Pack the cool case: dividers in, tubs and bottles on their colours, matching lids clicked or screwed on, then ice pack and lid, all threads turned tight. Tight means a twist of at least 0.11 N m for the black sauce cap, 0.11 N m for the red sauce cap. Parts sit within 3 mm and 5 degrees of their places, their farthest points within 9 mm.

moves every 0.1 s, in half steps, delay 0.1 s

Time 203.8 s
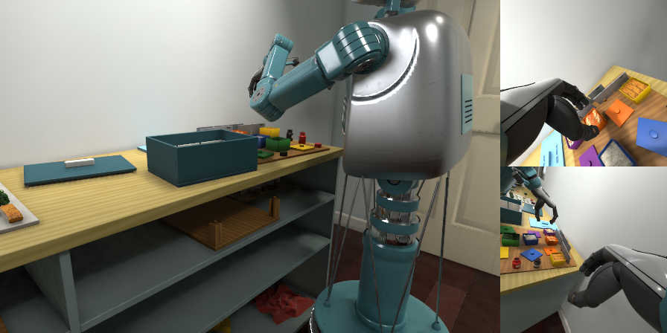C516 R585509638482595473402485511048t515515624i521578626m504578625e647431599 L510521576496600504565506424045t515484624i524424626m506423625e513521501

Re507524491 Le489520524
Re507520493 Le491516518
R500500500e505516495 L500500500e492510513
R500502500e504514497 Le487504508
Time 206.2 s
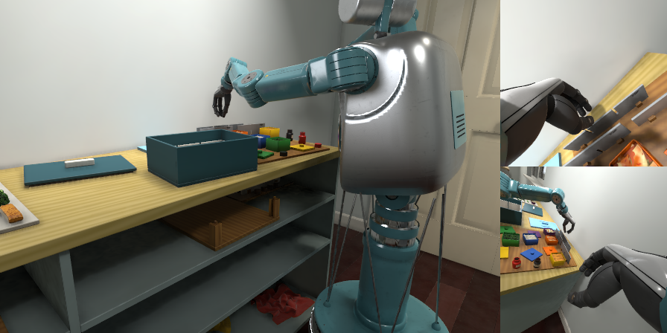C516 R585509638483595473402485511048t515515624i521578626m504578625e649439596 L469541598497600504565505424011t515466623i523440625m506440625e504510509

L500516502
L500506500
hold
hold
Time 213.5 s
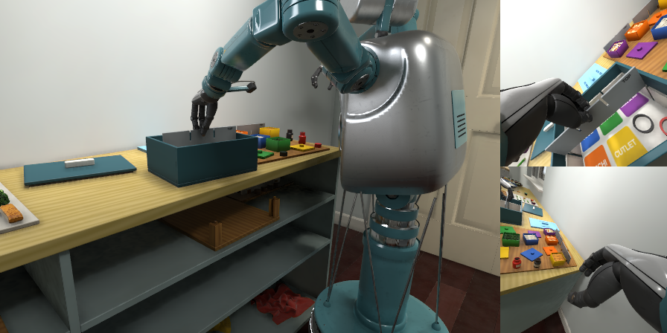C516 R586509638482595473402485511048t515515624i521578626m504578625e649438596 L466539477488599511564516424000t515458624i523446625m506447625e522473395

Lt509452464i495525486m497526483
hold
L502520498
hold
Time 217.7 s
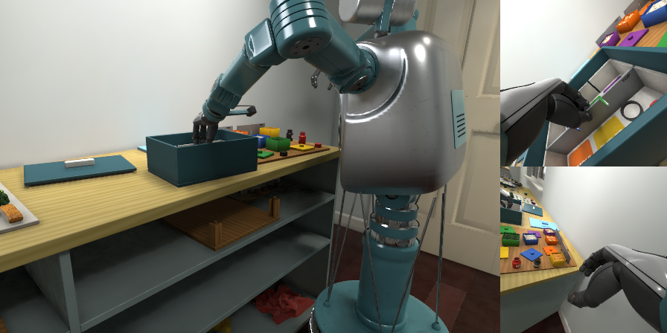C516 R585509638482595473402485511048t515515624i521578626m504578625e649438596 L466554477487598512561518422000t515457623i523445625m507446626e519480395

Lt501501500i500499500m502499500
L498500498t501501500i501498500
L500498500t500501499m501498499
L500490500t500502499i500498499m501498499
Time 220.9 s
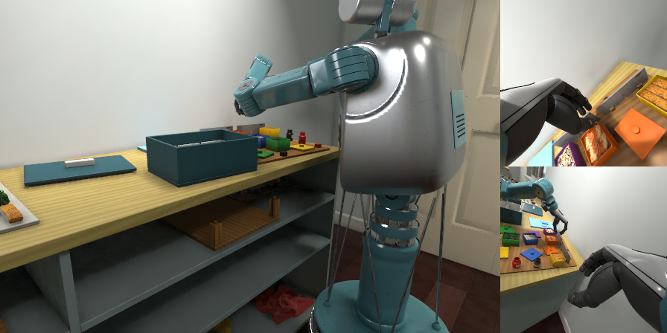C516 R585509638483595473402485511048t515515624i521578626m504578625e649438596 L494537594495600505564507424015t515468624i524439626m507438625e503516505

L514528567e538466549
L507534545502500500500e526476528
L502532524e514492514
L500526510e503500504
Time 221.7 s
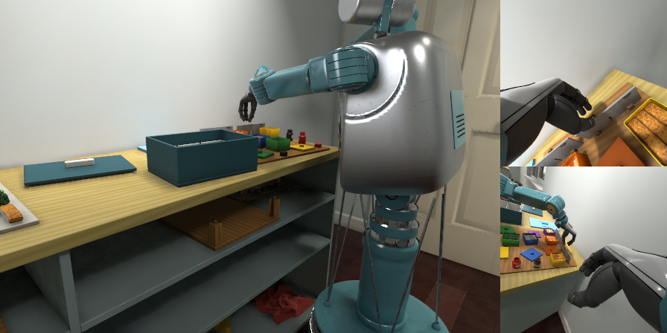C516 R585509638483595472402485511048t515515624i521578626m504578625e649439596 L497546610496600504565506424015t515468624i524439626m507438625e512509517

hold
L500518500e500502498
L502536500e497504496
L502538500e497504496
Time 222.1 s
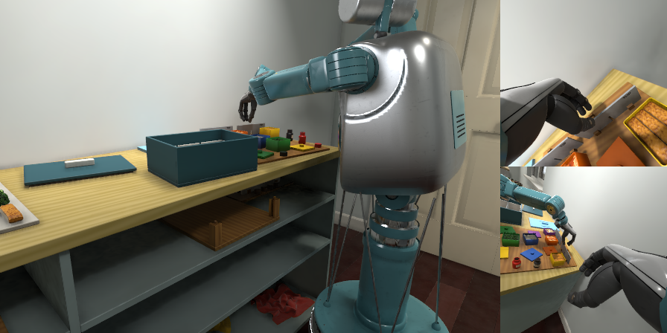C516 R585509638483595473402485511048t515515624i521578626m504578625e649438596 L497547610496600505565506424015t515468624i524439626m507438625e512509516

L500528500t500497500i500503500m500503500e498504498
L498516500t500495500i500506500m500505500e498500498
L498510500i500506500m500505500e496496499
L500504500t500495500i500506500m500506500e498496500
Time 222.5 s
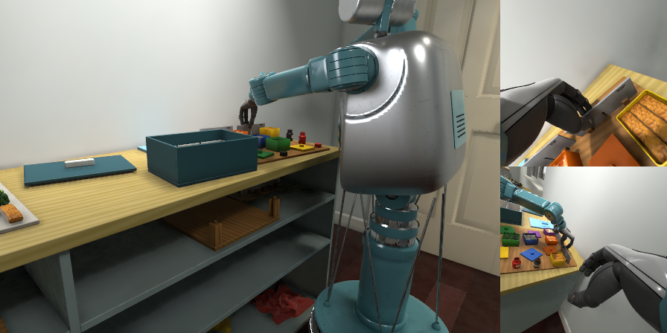C516 R585509638482595472402485511048t515515624i521578626m504578625e649439596 L498554610496600505565506424010t515466624i524441626m507441626e512510516

Lt500496500i500506500m500506500
Lt500496500m500506500
Lt501490496i498506497m499504497
Lt504470485i496514492m498513491
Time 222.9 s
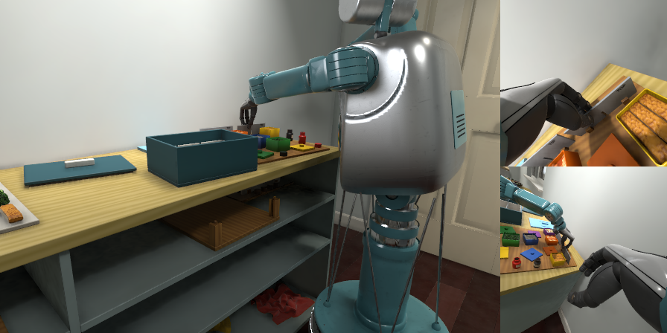C516 R585509638483595473402485511048t515515624i521578626m504578625e649438596 L498554610496600505565506424001t515463625i525447626m507447626e511510516

L500498500t507455470i493523487m498520485
L500482500t509453466i492525485m499523484e496484501
L500462498i492525486e490464500
L499440494500502500500t508455467e483446496
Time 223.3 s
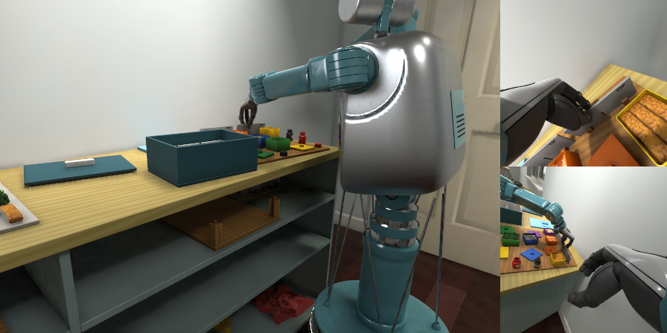C516 R585509638483595472402485511048t515515624i521578626m504578625e649439596 L498553610496600505565506424000t515459623i525448625m505448624e511509516

L498424486500506498500i492526485e476444485
L490422461500514498500t507456468
L484430436500524500500
L479452412500532500500
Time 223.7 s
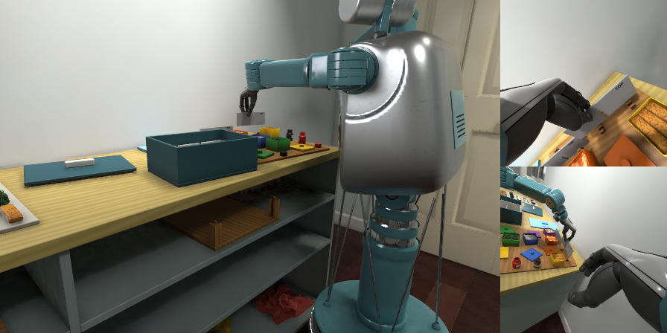C516 R585509638482595472402485511048t515515624i521578626m504578625e649439596 L497539606497600505561506421000t516459623i524447626m506447624e505499512

L477470400498536500500
L476484394498538498500
L476488394500540498500e449506388
L476490396500540498500e459504389
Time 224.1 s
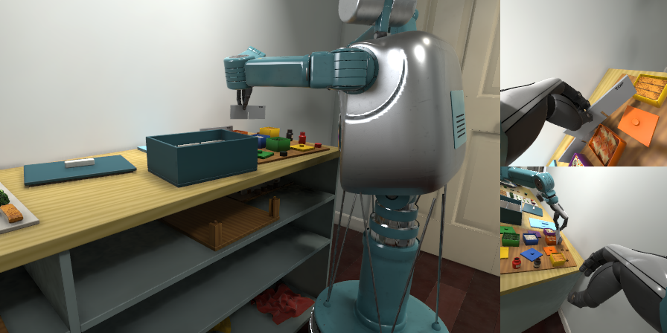C516 R585509638482595472402485511048t515515624i521578626m504578625e649439596 L493531590497600506543506410000t516459623i524447626m506447624e490498491

L476490396498540500500
L476492396498538500500
L476490394500538498500
L476490394500540498500
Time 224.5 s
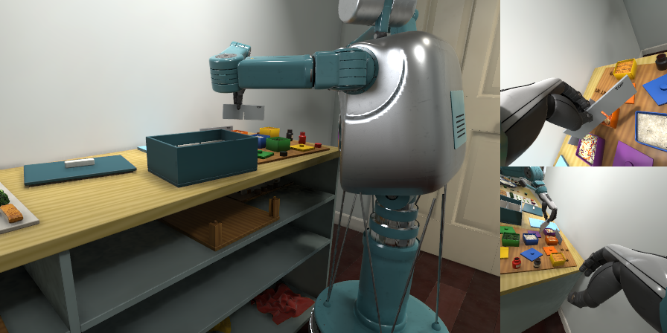C516 R585509638482595472402485511048t515515624i521578626m504578625e649439596 L487529565499600506513506401000t516459623i524447626m506447624e484500469

L474490397498540498500
L474490397498538500500
L476492396500538500500
L476490394500540498500e513496427
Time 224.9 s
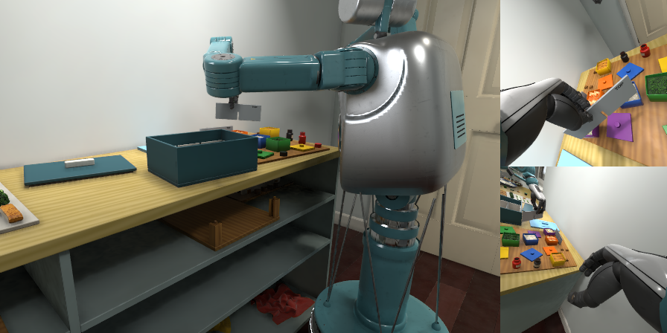C516 R585509638482595472402485511048t515515624i521578626m504578625e649439596 L483527547500600506489506401000t516459623i524447626m506447624e483501450

L474490395498540498500
L474490397498540500500t506456469i492528484m497522485
L474492397500538500500
L474492397500538498500
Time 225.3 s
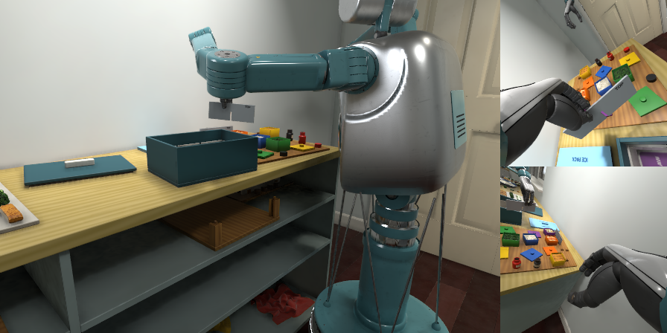C516 R585509638482595472402485511048t515515624i521578626m504578625e649438596 L478524522502600506459506409000t516459623i524447626m507447624e486500436

L476492396498538498500
L477496402498538500500e512488470
L479502412498534500500e512486472
L481510428498528500500
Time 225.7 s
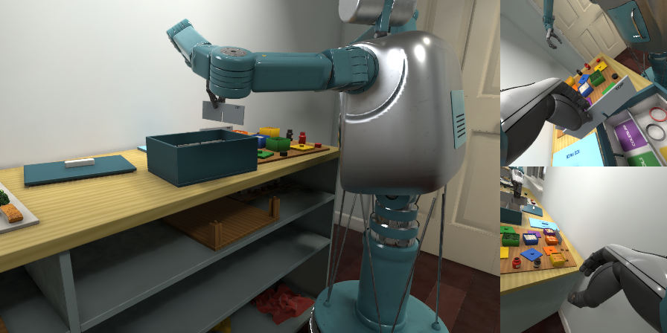C516 R585509638482595472402485511048t515515624i521578626m504578625e649439596 L473523501504600505436506424000t516459623i524447626m507447624e489499427

L485516444498520500500
L493520465498512498500
L495520481500506498500
L499514492500504500500
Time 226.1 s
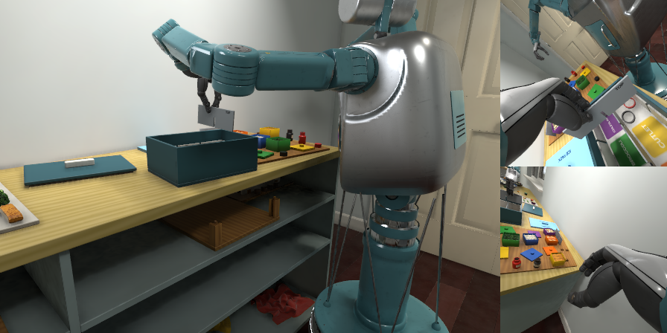C516 R585509638483595472402485511048t515515624i521578626m504578625e649439596 L470525490504600504425506434000t516459623i524447626m507447624e491498423

hold
L500500502
hold
hold
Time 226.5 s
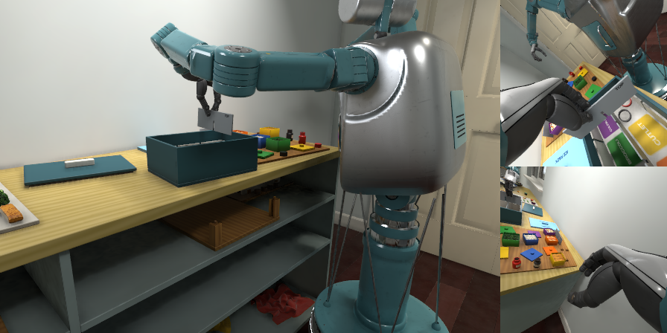C516 R585509638482595473402485511048t515515624i521578626m504578625e649439596 L470527488505600504424506436000t516459623i524447626m507447624e491499423

L500506500504504497500
L500512500509506495500
L500516500508506497500
L500512498
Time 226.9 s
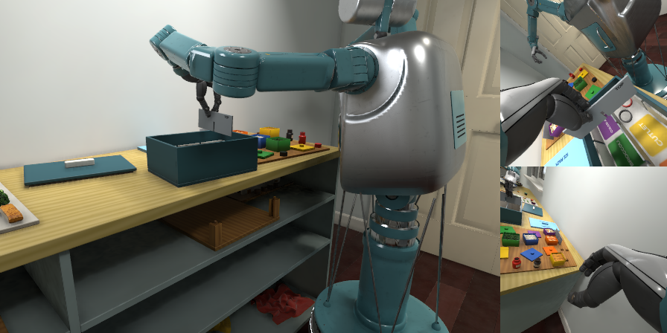C516 R585509638483595473402485511048t515515624i521578626m504578625e649439596 L470528488507600507422509438000t516459623i524447626m507447624e491499423

L502510498
L503508495
L502510498498500498500
L500512502495500497500
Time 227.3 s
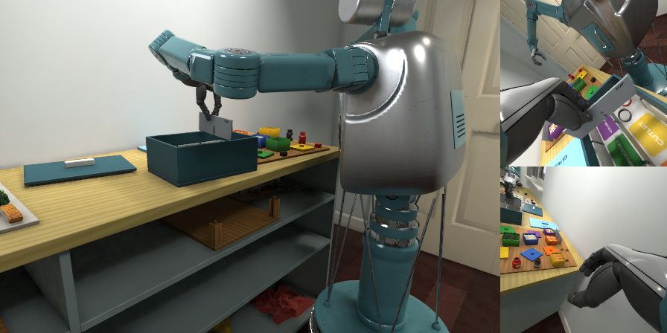C516 R585509638483595473402485511048t515515624i521578626m504578625e649439596 L470531488507599508422510439000t516459623i524447626m507447624e492500422

L497520505495500495500
L495526505495500495500
L496528503
L500526502
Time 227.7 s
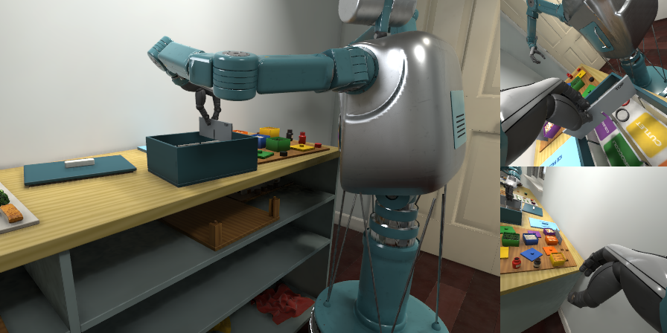C516 R585509638483595473402485511048t515515624i521578626m504578625e649439596 L470534488510599505422511439000t516459623i524447626m507447624e491501424

L500520500
L500514500
L500508500
L500506500t505456470i492528483m497522486
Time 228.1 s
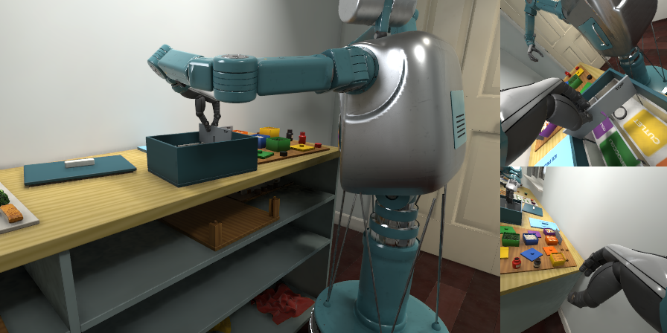C516 R585509638483595473402485511048t515515624i521578626m504578625e649439596 L470539488510599505422511438000t516459623i524447626m507447624e491503424

L500508500
L500508500
L500510500
L500510500
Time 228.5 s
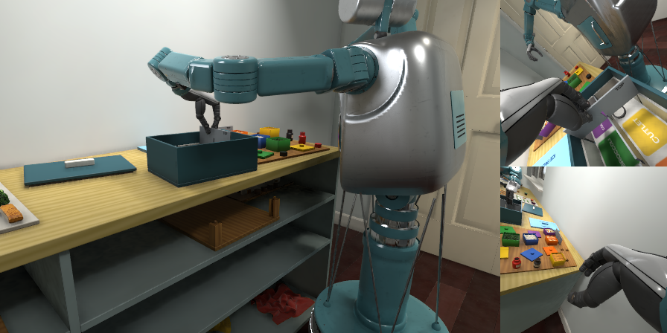C516 R585509638483595473402485511048t515515624i521578626m504578625e649439596 L470541488510599505422511438000t515459623i524447625m507447625e491503424

L500510500
hold
L500510500
hold
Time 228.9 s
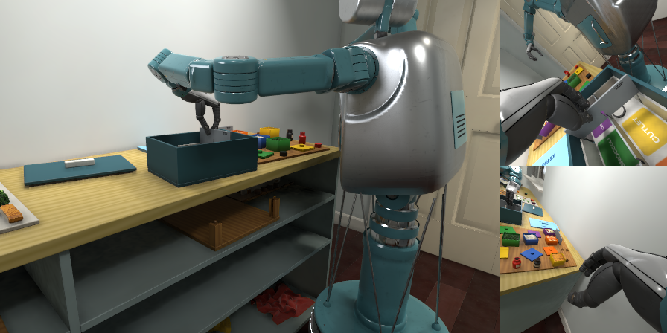C516 R585509638482595473402485511048t515515624i521578626m504578625e649439596 L470541489510599505422511438000t515459623i524447625m507447625e491503424

hold
L500494498
L500480498
L500476500
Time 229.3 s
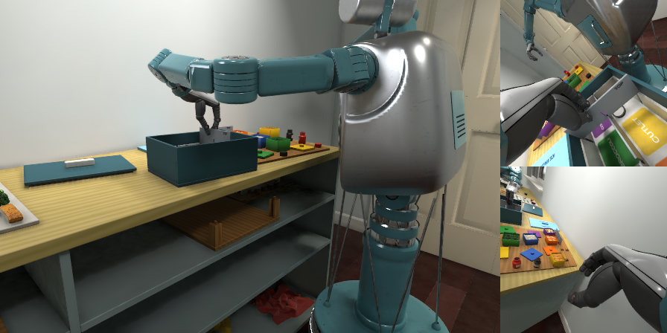C516 R585509638483595472402485511048t515515624i521578626m504578625e649439596 L470541488510599505422511438000t515459623i524447625m507447625e491503424

L502482500
L500492500
hold
hold
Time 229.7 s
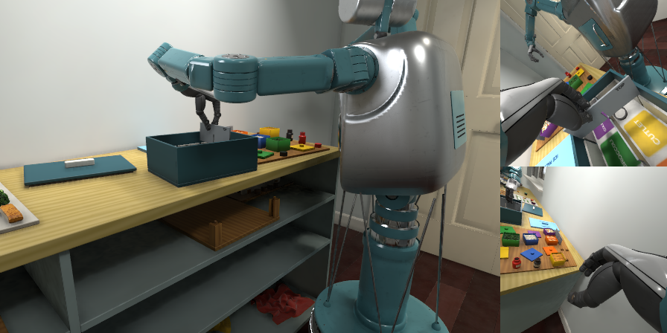C516 R585509638482595473402485511048t515515624i521578626m504578625e649439596 L470537488510599505422511438000t515459623i524447625m507447625e491502424

hold
L500502500506494497500
L500504498510488497500
L499508496508490497500
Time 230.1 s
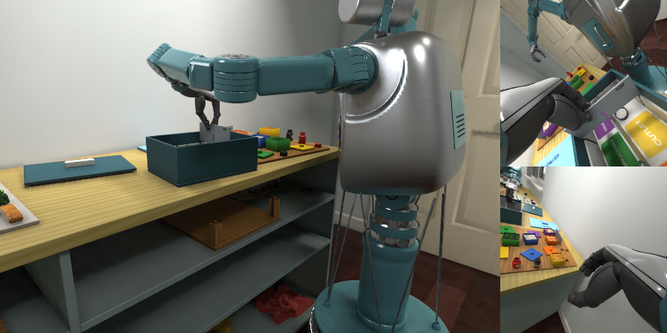C516 R585509638483595473402485511048t515515624i521578626m504578625e649439596 L470538489511599507424513437000t515459623i524447625m507447625e491502424

L500510498
L500510502
L500508500
L500506500
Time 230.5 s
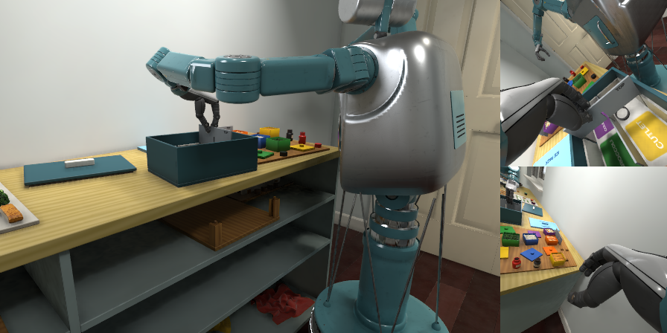C516 R585509638483595472402485511048t515515624i521578626m504578625e649439596 L470539488512599510426515435000t515459623i524447625m507447625e492503421

L500508500
L500510500
L500512500t506457471m497523484
L500508500
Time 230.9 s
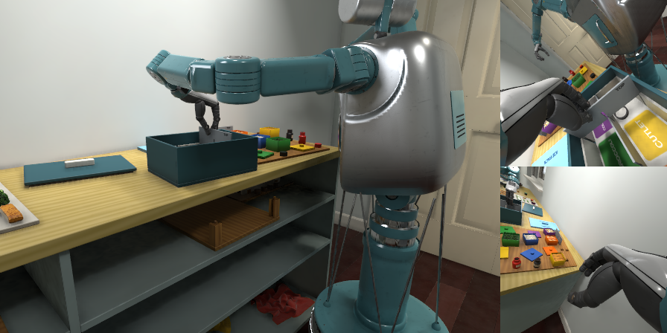C516 R585509638483595473402485511048t515515624i521578626m504578625e649439596 L470541488512599510426515435000t515459623i524447625m507447625e492503421

L500506500
hold
hold
hold
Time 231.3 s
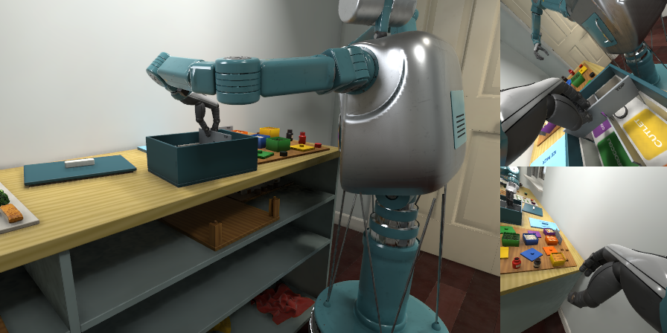C516 R585509638483595473402485511048t515515624i521578626m504578625e649439596 L470542488512599510426515435000t515459623i524447625m506447625e493503421

L500510500
L500520500500502498500
L500520500
L500514500
L500508500
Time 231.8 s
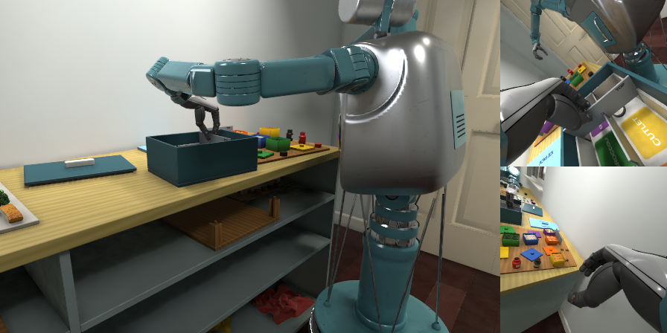C516 R585509638483595473402485511048t515515624i521578626m504578625e649439596 L470545488513599510425516435000t515459623i524447625m506447625e492504422

L500506500
L500506500
L500508500
L500508500
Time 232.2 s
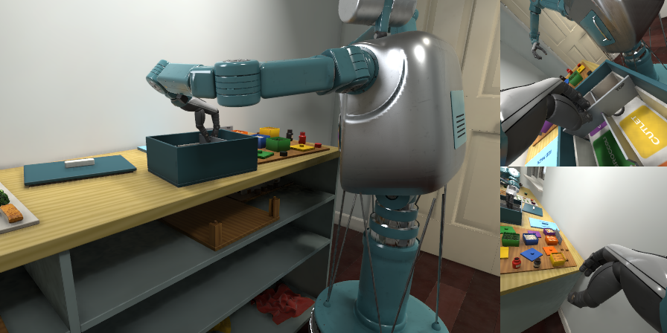C516 R585509638483595473402485511048t515515624i521578626m504578625e649439596 L470547488513599510425516435000t515459623i524447625m506447625e492505422

L500506500
L500504500
hold
hold
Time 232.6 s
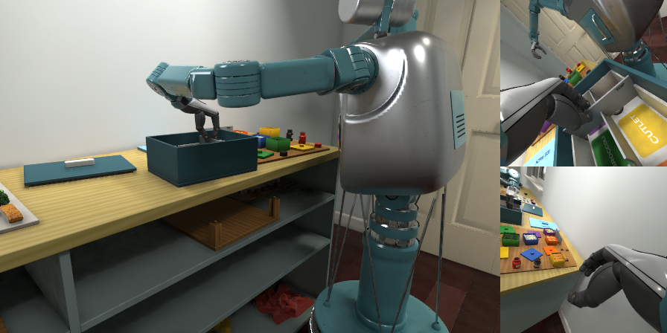C516 R585509638483595473402485511048t515515624i521578626m504578625e649439596 L470548488513599510425516435000t515459623i524447625m506447625e493505422

hold
L500514500
L500526500
L500528500
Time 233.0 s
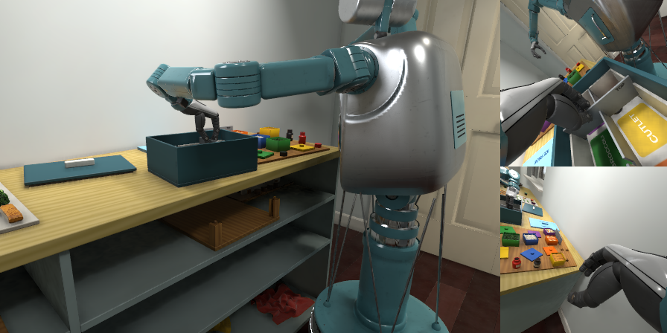C516 R585509638482595473402485511048t515515624i521578626m504578625e649439596 L470550488513599510425516435000t515459623i524447625m506447625e493505422

L500520500
L500512500
L500508500
hold
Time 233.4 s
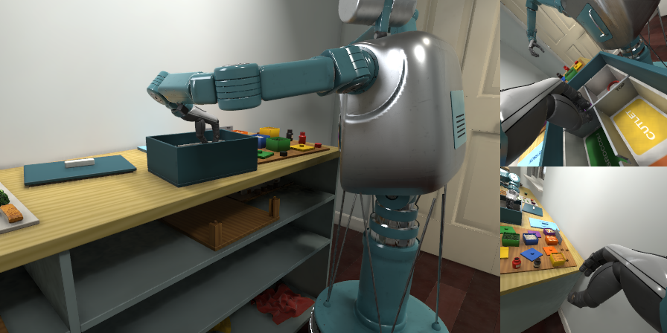C516 R585509638483595473402485511048t515515624i521578626m504578625e649439596 L470554488513599510425516435000t515459623i524447625m506447625e493507422

hold
L500500500t503466481i494522488m498518489
Lt501488495i498508497m499507497
Lt500501500i500499500m500499500
L500498500t500501500i500499500
L500496500t500501500i500498500m500498500
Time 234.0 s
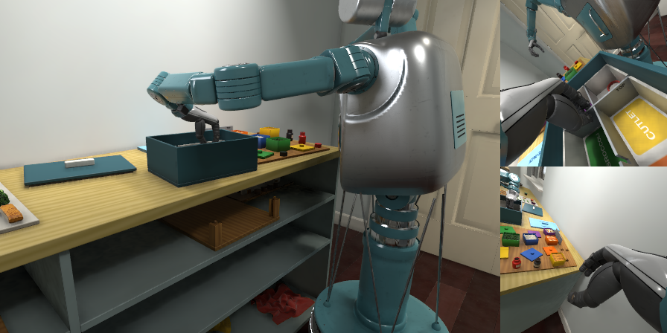C516 R585509638483595473402485511048t515515624i521578626m504578625e649439596 L470554488513599510425516435000t515461624i524446626m506446625e493507422

L500490500t500501500i500498500m500498500
L500478500t500505500i500494500m500494500
L500460500t500506500e500484498
L500438500t500504501e498478498
